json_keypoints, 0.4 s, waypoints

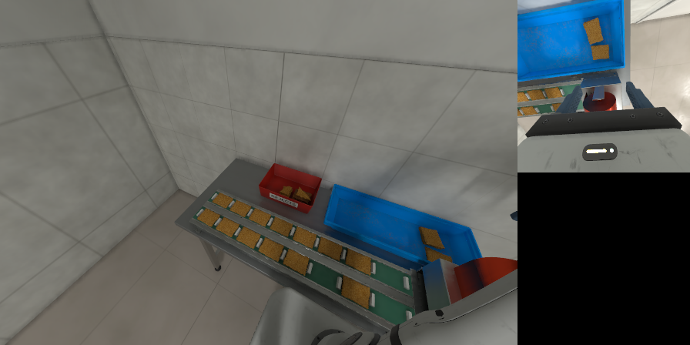R 591 -361 366, 0 0 -100, -1 -100 0, 82. Base. Head 29 44. Camera -3 191 792, 63 36 -69, 49 -87 0
{"arm": {"points": [591.8, -361.7, 485.9, 591.7, -310.2, 366.0, 590.8, -412.5, 365.7]}, "base": [0.0, 0.0, 0.000], "head": [0.514, 0.761]}

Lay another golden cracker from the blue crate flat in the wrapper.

{"arm": {"points": [589.4, -363.6, 487.5, 589.1, -312.1, 367.6, 588.2, -414.4, 367.4]}, "base": [7.8, -2.7, 0.034]}
